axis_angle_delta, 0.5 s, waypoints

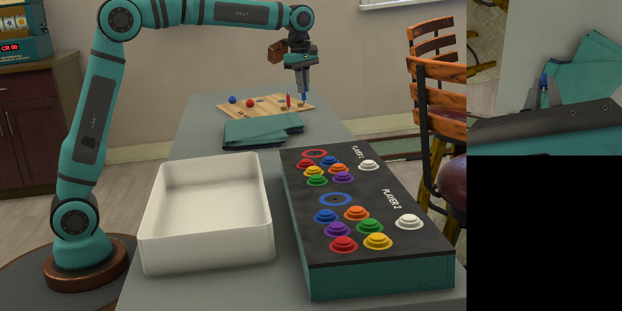R 839 111 890, 0 1 -100, -91 -41 0, 13. Base. Camera 393 -1473 1238, 11 94 -32, 98 -16 -12

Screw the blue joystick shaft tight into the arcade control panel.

position: -4.8 -22.0 0.1; rotation: -0.72 0.69 0.09 0.5; gripper: 0.0
base: 0.0 0.0 0.0
